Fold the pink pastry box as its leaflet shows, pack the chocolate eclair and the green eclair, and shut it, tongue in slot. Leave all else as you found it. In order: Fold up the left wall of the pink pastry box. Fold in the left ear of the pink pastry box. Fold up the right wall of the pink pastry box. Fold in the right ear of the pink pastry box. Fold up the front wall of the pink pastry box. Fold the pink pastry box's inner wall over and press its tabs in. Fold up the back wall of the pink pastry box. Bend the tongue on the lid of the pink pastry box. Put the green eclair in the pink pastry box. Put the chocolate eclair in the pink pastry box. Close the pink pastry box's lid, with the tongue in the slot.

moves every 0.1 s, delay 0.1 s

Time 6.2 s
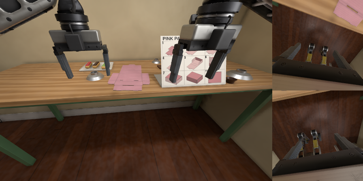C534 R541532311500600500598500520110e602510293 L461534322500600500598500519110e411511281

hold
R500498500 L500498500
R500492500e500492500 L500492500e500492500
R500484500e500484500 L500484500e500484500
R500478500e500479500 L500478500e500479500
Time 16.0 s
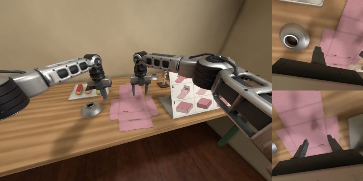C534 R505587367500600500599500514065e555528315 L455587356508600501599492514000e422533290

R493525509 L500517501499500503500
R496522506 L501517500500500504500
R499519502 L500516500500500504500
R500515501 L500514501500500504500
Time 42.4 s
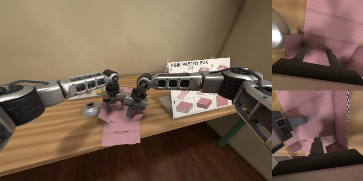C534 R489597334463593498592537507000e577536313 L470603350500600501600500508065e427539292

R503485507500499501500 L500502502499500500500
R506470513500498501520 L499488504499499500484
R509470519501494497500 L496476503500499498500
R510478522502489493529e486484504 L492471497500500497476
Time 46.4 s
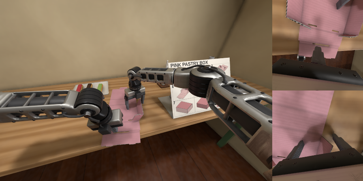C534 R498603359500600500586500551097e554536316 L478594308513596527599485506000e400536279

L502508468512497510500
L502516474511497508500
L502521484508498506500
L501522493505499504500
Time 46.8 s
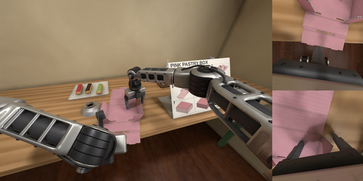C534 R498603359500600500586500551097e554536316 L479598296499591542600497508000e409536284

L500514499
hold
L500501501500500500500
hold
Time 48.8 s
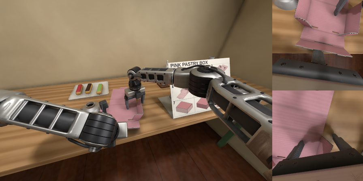C534 R498603360500600501587499550096e554536316 L478594309496587549600500509000e410533285

L498506524499495497500
L498500521496495497500
L498491520493496497500
L497492525492497498500
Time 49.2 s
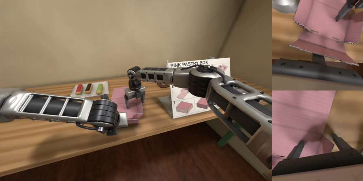C534 R498603360501600501587499549096e554536316 L477594317496590544599497515000e409533285

L495498525492499498500
R498511495 L488505516494500499500
R496511494499499497493 L482504504497500499537
R496511494 L476506499497499499500
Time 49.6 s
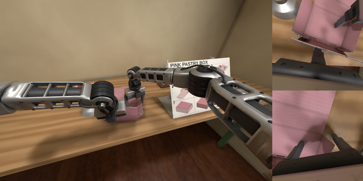C534 R498603359501600501587499549096e553536316 L474591323498594535599496516000e407532284

R496512495500498497486 L475506498497500499540
R497511495 L480506498497501499540
R498512495499499497492 L479506500497501500540
R496512495 L489505503498508500540
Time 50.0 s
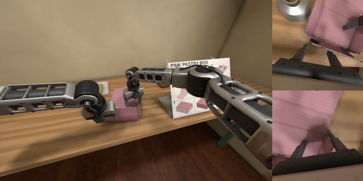C534 R496603358501600501586499550074e553536316 L464591322501595532599494516079e399532278

R498512495500500497493 L494504508498514502528
R498512495500500498500 L501505511498517500500
L502505510499518498500
L505506510500518497500
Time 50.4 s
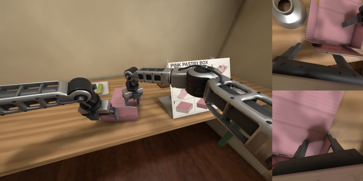C534 R495603358501600501586499550067e552536316 L462592325509595530600492494109e395533274

L509505509500518497489
L510505507501518497500
L510504506502517498500
L507504504501510499484
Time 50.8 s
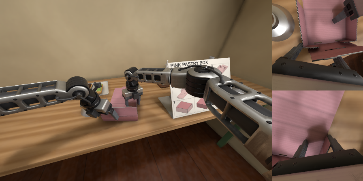C534 R495603358501600501586499550067e552536316 L465592328522594527594487467097e394535273

hold
L500504502500501500500
hold
hold
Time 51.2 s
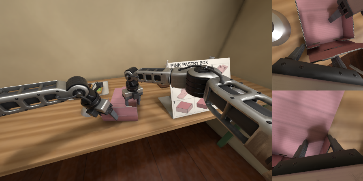C534 R495603358501600501587499550067e552536316 L466592328525593526591486462084e394536273

hold
R500513497
R500515497 L501504503
L498503508500504500500
L495502514500508499500
L495498513498507495500
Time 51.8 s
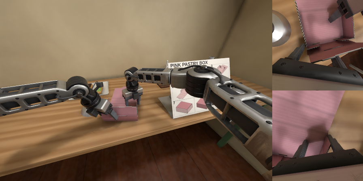C534 R495603358501600501587499550067e552536316 L466592329526593525590486459083e393536273

L496495507495504492500
L498491509492503489500
L499491515490502489500
L500495521491501494500
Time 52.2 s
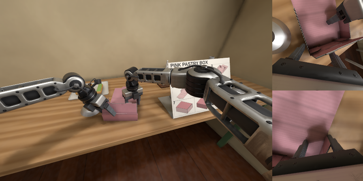C534 R495603358501600501587499550067e552536316 L464590333538591516584473454082e393538273

L501500525494500500500
L501505526498499507500e523493518
L501508524501498512500e524488518
L501512519501498515500
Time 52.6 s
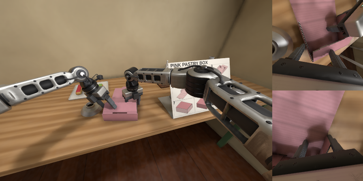C534 R495604358501600501587499550067e552536316 L464590342539592507584467456082e401539279

L501513513500498515500
L501510508501498510500
hold
L500505502
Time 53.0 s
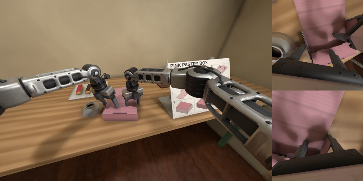C534 R495603358501600501587499550067e552536316 L464592347522597509589484458082e410535285

hold
hold
L501510501498500507500
L501516500496500514504
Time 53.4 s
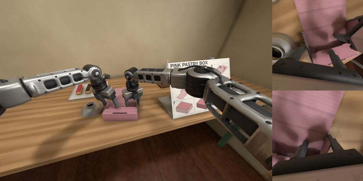C534 R495603358501600501587499550067e552536316 L465593348520598509590485458082e410535285

R500516497 L501518499494500515500
R500516498 L500518498493499512500
R500516499 L499518495493500507500
R500516500 L498517493493500503500
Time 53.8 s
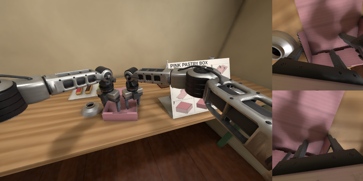C534 R495603358501600501587499550067e551536316 L465599347501600500591499459086e420534290

L499513492493500501500
L500508492493500501500
R500516501 L500505492
L500504491
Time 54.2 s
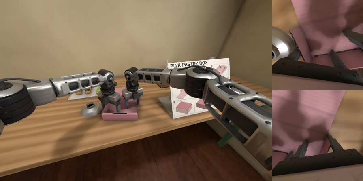C534 R495603358501600500587499550067e551536316 L464602344500600491591496460086e423537291

R500516502 L500502491499501500500
R500516503 L500501492
hold
hold
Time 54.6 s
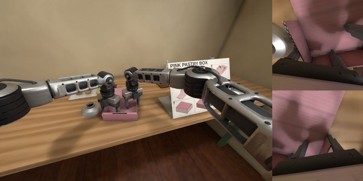C534 R495603358501600499586500550067e551536316 L464603340500600491591497459086e420537290

hold
L499500500501501502496
R501515502 L497501500502501505500
L497507500
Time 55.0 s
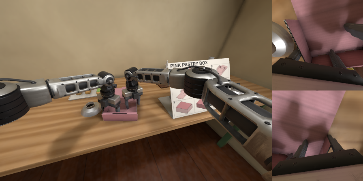C534 R495603358501600499586500551067e550537316 L464603340497600493591499460082e420536290

R501513502501500497503 L499512500500501501500
R502501502 L499512499
R502489502501501498506
R501483495498502504500 L499511499
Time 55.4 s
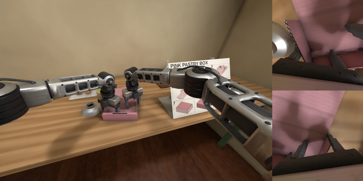C534 R495603358502600499586498551074e551536316 L464603340497600493591500459082e420536290

R501484488496503510500
R501487486494504513500
R500487485493504514500
R500487484493504514500
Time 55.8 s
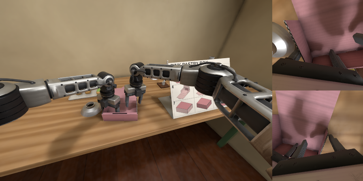C534 R496595353486599493588515546074e560534316 L464603340498600493591499459082e420536290

R501488483494504513500
R501491477495503510500e527499494 Le503502501
R500494470496502506494
R498500473498501503500
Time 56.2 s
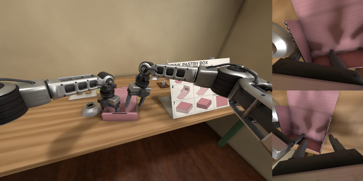C534 R496590343469594487586534539070e573535314 L464603340498600493591499459082e420536289

R497506482
R498511491
R499512498
R500514500
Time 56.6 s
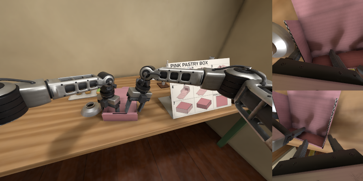C534 R495592336468594486585535538068e578535312 L464603340498600493591499459082e420536290

R500516501
R500516500
hold
hold
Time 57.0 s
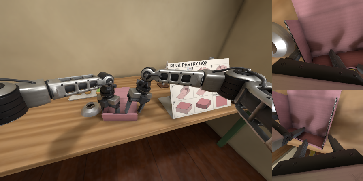C534 R495593336465593486584538538069e578537312 L464604340498600493591499459082e420536290

L500505499499500503497
R500513500 L501501499
R500508500 L501500499
R500502500 L501500499500501502507
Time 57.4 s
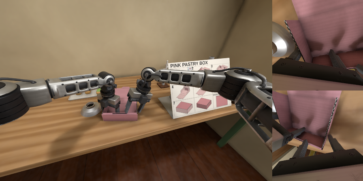C534 R495593336465592485584538538069e579537312 L464603340496600493591501459082e420536290

R500501500
L500501498500502501500
hold
L500501499
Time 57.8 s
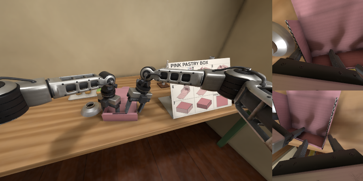C534 R495593335467593485585536538068e578536312 L464603339495600493591501458079e421535289

hold
hold
R500502501
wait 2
L500501499500503500500
L500501499500504500500
hold
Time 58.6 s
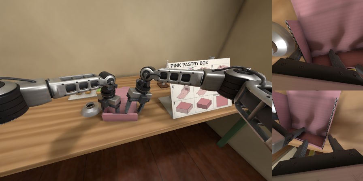C534 R495593335467593485585536538068e578536312 L464603339495600493591501458079e420535289

L500501499
hold
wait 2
L500501498499503501500
hold
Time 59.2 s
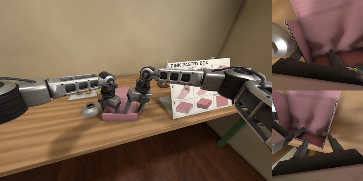C534 R495593335467593485585536538068e578536312 L464603339495600493590501456079e420535289

hold
R500505502
R500508502 L500501499500502500500
R500511502
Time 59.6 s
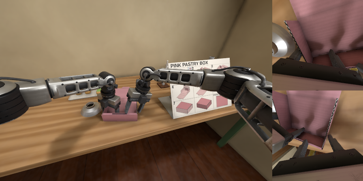C534 R495593336467593485585536538068e578536312 L464603339495600493590502455079e420535290

R500514501
hold
hold
L500504499
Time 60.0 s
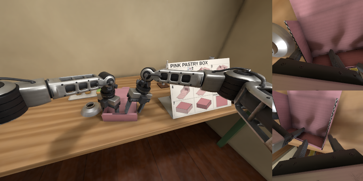C534 R495593336465593485584538539069e578537312 L464603340495600493589502455079e420536290

L499506499500502500514
R500506501 L499508499
R500500501 L501511498499502500497
R501499502
R501500502501500499503
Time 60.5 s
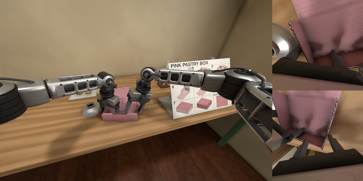C534 R495593336466593485585537538068e578537312 L464603340497600493589500455083e420536289

R501501502
hold
hold
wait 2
R500500501
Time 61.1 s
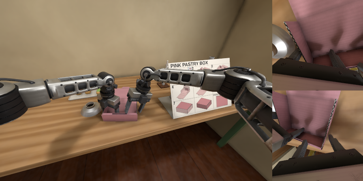C534 R495593336467593486585536538072e578536312 L464603340497600493589500454081e420536289

R500499501
hold
R500500501
hold
R503501503
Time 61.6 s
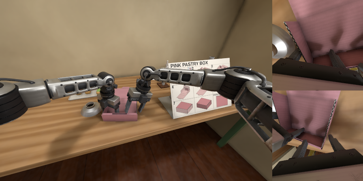C534 R496592336467593486585536539071e578536312 L464603340497600493589500454081e420536289

R515502512 L498510499
R525503521 L498510499500501503504
R522508516
R514512506 L499510499
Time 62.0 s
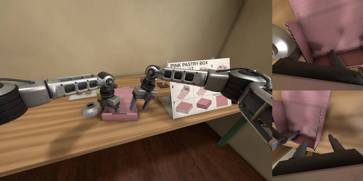C534 R503593342467593486585536538071e581537311 L463603340497600493589500454084e420536289

R510508501
R509503500
R505501500
hold
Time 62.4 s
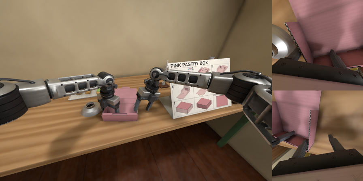C534 R507596342467593486585536538071e584538310 L464603340497600493589500454085e420536289

hold
R492491501e494492503
R482484499
R474489488
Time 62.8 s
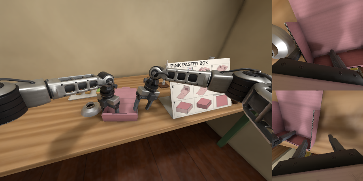C534 R506595342467593486585536539071e583537310 L463603340497600493589500454084e420536289

R472499479
R481506485
R493510495
R500512500
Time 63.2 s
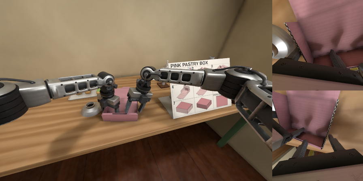C534 R496593336467593486585536538071e578536312 L464603340497600493589500454084e420536290

R500514500
R500514500
hold
hold
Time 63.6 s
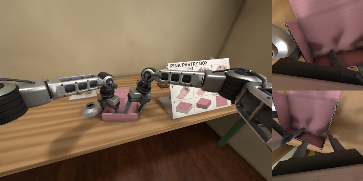C534 R495593336465592485584538539072e579537312 L463603340497600493589500454084e420536290

hold
hold
hold
L499505499
R500512500 L498502500
